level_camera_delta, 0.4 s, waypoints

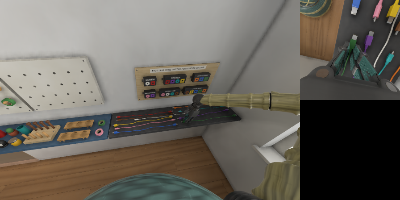R 321 691 544, -13 99 -2, -14 0 99, 14. Base. Camera 1432, 0 65 76, 100 0 0

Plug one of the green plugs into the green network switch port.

R565391515501547502486 B500500500
